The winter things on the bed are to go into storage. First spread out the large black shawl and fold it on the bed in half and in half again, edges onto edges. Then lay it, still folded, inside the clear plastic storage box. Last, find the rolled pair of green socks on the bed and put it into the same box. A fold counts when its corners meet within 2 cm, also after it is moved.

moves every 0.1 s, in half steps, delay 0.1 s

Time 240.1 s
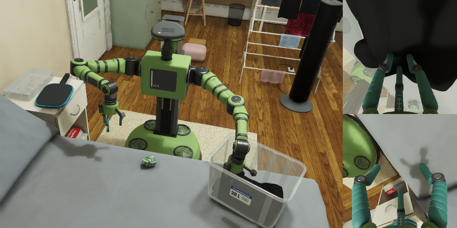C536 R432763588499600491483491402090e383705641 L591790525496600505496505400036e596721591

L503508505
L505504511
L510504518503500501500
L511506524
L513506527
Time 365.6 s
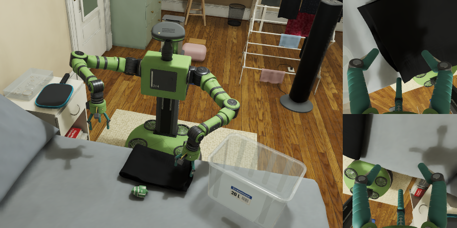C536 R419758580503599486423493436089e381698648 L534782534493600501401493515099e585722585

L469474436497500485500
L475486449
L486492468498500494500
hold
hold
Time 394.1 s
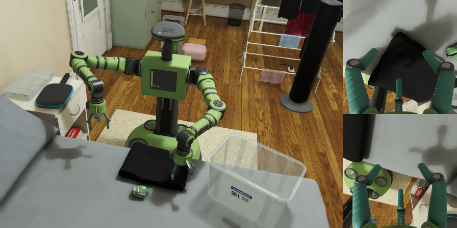C536 R419758580503599486423493436089e381698648 L526782524497600500432498426102e569723580

L510502483496546498500
L510502483496546498500
L509502484498546497500e489490498
L510502483498548497500
L509502484498548497500
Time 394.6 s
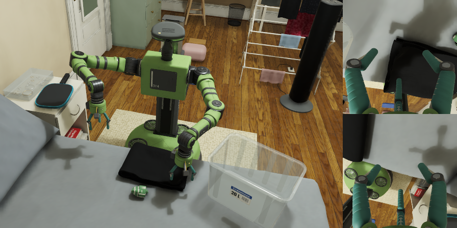C536 R419758580503599486423493436089e381698648 L528782520499600499411498454102e567722580

L510502483496548498500
L510502483496546498500
L510502483497544499500
L507502486497542499500
L507502488497534499500
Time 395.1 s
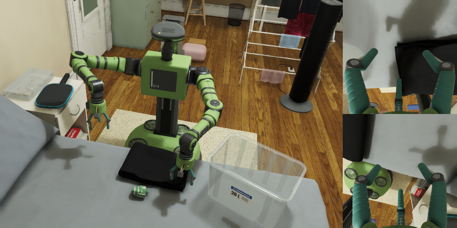C536 R419758580503599486423493436089e381698648 L530783517499600497401499486102e565722580

L504502492499524498500
L504500495499514498500
hold
hold
hold
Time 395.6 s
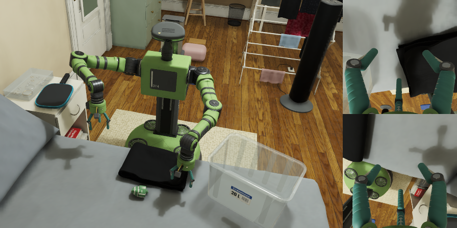C536 R419758580503599486423493436089e381698648 L531783516499600496400499498102e564722579

hold
L503504527501510509485
L506508552501520519474
L511514570501524523500
L510518565501524523500
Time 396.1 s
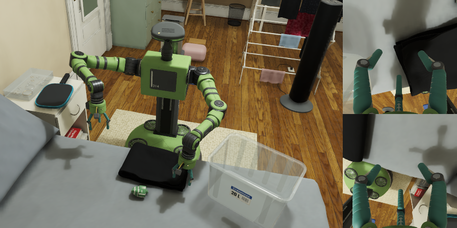C536 R419758580503599486423493436089e381698648 L532784522491600497401492506076e576724582

L507526550502518518500
L503534534
L503540519502506506500e519512511
L501542512501502502500e506512506
L502536506
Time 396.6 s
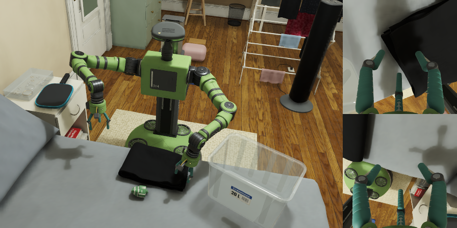C536 R419758580503599486423493436089e381698648 L533791530483599499403483515076e585728586

L501526504500500500488
L495514503499500503500
L489502502502500506480
L488496503501500509500
L487498502502500511490
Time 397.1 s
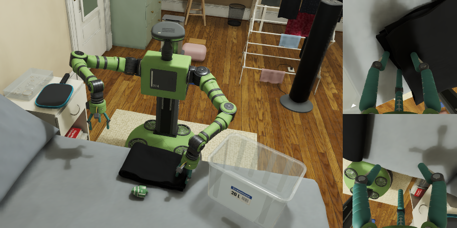C536 R419758580503599486423493436089e381698648 L531794531480598499403481515054e585729586

L487498502502500511490
L485498503502500511490
L484498501500500507490
L484498501501500504490
L484496501500500500490
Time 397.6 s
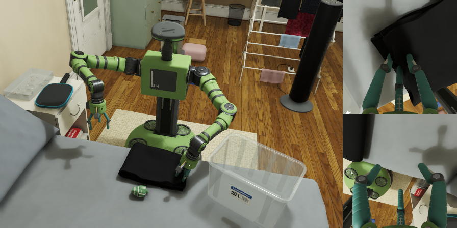C536 R419758580503599486423493436089e381698648 L528793531474596500405474514028e585730587

L485496503500500500490
hold
L494500502500500500490
L497500499500500500490
L497500499500500500492
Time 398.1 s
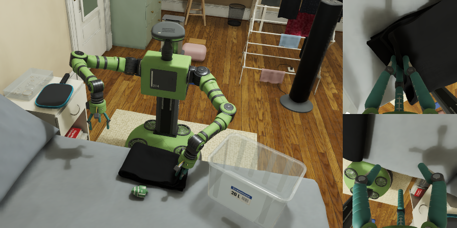C536 R419758580503599486423493436089e381698648 L526792531474597500404474514017e584730586

L500500500500500500492
L500500500500500500492
hold
L500502500
hold
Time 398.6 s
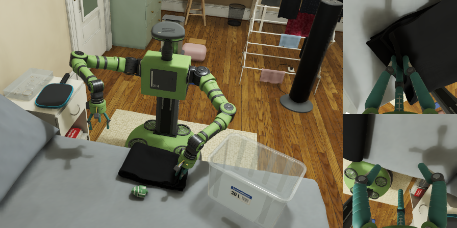C536 R419758580503599486423493436089e381698648 L526792531474596500405474514016e584730586

hold
hold
L509494499
L519488497
L527488494
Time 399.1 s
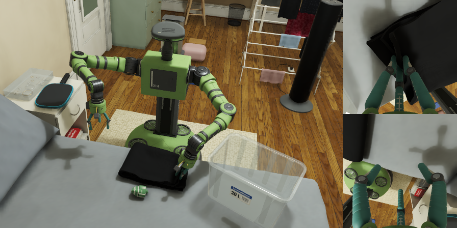C536 R419758580503599486423493436089e381698648 L527792531474596500405474514016e585730586

L529496493
L524504493
L519506497
L512506497
L506502498
